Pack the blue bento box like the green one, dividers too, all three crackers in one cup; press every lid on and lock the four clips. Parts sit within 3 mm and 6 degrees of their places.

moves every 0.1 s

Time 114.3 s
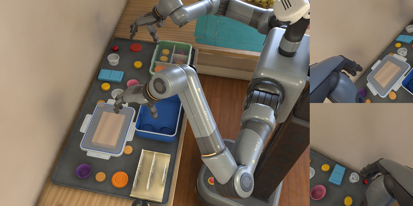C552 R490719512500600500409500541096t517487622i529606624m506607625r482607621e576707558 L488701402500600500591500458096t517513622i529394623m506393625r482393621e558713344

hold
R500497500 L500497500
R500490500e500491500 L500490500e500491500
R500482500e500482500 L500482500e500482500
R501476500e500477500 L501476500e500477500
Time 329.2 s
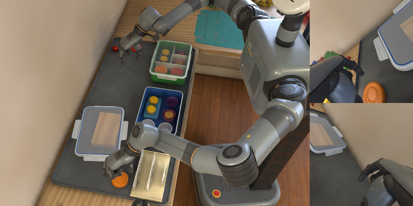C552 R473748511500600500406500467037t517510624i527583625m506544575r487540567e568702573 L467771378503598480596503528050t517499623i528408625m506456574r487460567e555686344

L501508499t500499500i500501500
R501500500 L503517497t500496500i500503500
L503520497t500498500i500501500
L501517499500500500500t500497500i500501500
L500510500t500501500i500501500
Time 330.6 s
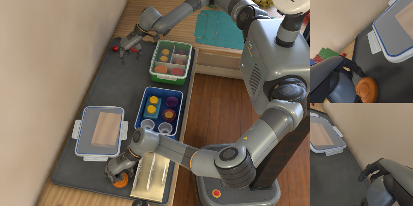C552 R473748511499600500406499467037t517510624i527583625m506544575r487540567e569702573 L468779378503598479596503528042t516494623i527414625m506456575r487460567e554691345

L500505499i499505500
hold
L501505499t501495501i499505500
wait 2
Lt502498500i500503500
L501503499t502493500i500507500m500500498r500500498
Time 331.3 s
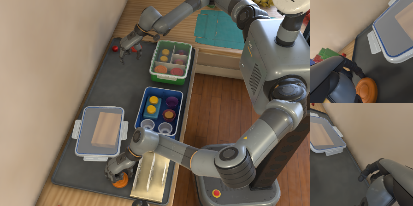C552 R473748511499600500406499467037t517510624i527583625m506544575r487540567e569702573 L468779378503598480596503528040t515493624i527417625m506456574r487460567e554691345

L501502499t502492500i499508500m500500497r500500497
Lm500500497
L500503499m500500497r500500497
L501504499t501492500m500500497r500500497
L501505499
Li499508499m500500497r500500497
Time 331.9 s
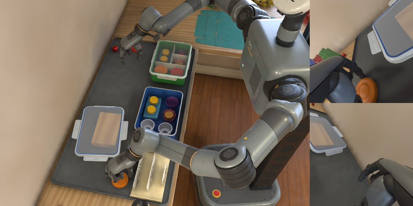C552 R473748511499600500406499467037t517510624i527583625m506544575r487540567e569702573 L468779378503598480596503528038t515492624i527418625m506456569r487460561e554691345

hold
Lm500500497r500499497
hold
L501503498m500500497r500499498
L501495499
L501485499
L501473502m500499499r500499499
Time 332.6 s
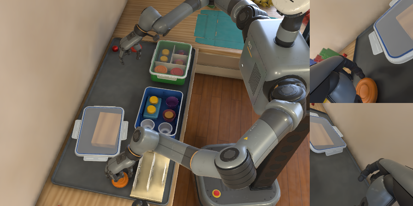C552 R473748510500600500406500467037t517510624i527583625m506544575r487540567e569702573 L468776378503598479596503528038t515492624i527418625m506456564r487459557e555690344

L503466507
L507460515e503478499
Re499497500 L511458523500502500500
L514465530499510500500
L517477534499519499500
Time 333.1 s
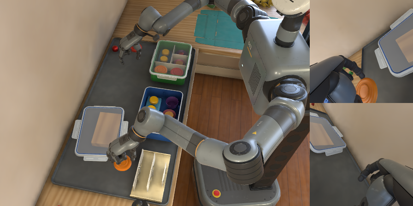C552 R473748511499600500406500467037t517510624i527583625m506544575r487540567e568701574 L472757387501598479597503522038t515492624i527418625m506455563r486458556e558679343

L520490539500526499500
L521496542500531500500
L522500544500532499500
L522501544500532499500
L522501544500532500500e499497501
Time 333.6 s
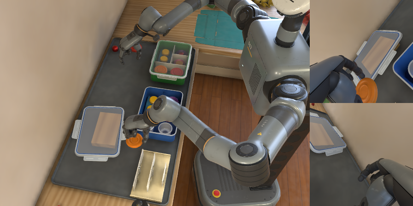C552 R473748511500600500406500467037t517510624i527583625m506544575r487540567e569701574 L483754410491598480595502468038t515492624i527418625m506455563r486458556e560678341

L522501543501533500500
L521500542501532499500
L520502539500529499500
L516505532500522499500
L512509523500514499500
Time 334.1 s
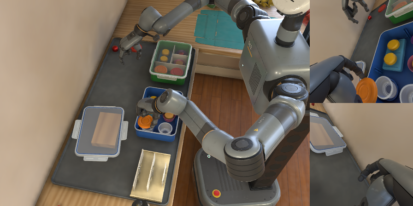C552 R473748511500600500406500467037t517510624i527583625m506544575r487540567e569701574 L493755431483598488564502423038t515492624i527418625m506455563r486458556e557677344

L507515513501507500500
L503519505
L500513501
hold
L500500500
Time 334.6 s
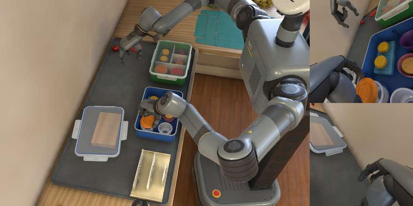C552 R473748510500600500406500467037t517510624i527583625m506544575r487540567e569701574 L495761435482598490559502419038t515492624i527418625m506455563r486458556e554681345

hold
L501501500
L499509501e496503504
L498516503
L498518503
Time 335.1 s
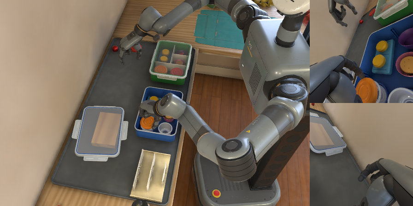C552 R473748510499600500406500467037t517510624i527583625m506544575r487540567e569701574 L495764435482598490559502420038t515492624i527418625m506455563r486458556e553683346

L499514501
L499508500
Lt501494500i500505500
Lt500498500i500502500
Lt500501500i500499500
